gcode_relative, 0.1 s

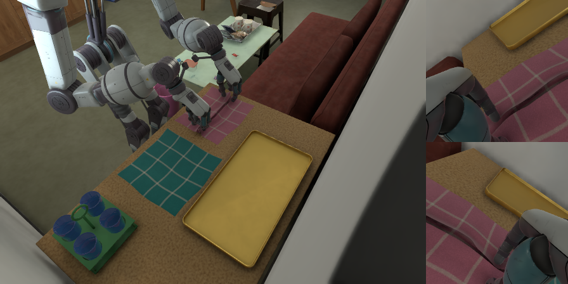R 489 -143 23, -4 1 -100, 99 -14 -4, 13, tips 22 36 153, 23 83 156, 9 54 93. L 521 65 22, -3 0 -100, -99 15 3, 14, tips 21 -35 153, 23 -84 156, 8 -54 93. Base. Camera 898 -771 811, -31 56 -77, 89 46 -2

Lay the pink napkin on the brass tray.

T1 G91 G1 X0.1 Y0.0 Z0.6 A0.0 B0.0 C0.0 S0.4
T1 M100 (thumb) 1.0 7.8 -2.0
T1 M100 (index) 1.1 -7.9 -1.8
T1 M100 (middle) 0.0 0.0 -3.0
T2 G91 G1 X0.0 Y0.0 Z0.0 A0.0 B0.0 C0.0 S6.1
T2 M100 (thumb) 0.1 -1.9 -1.0
T2 M100 (index) 0.2 2.7 -1.5
T2 M100 (middle) -0.6 0.1 -1.0
